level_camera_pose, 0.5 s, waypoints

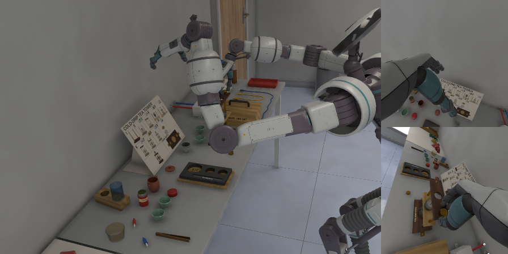R 118 910 2133, 0 100 0, -79 0 -61, 34, tips 21 31 153, 34 85 154, 9 85 155. L -144 586 1747, -13 77 62, 98 0 20, 119, tips 21 14 152, 30 -130 154, 6 -130 154. Base. Camera 1189, -4 47 88, 100 8 0
R530728783500600500421500439034t500500500i500500500m500500500 L464646687487577562598500520119t500500500i500500500m500500500 B500500500

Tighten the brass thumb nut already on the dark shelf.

R529728783500600500421500439034
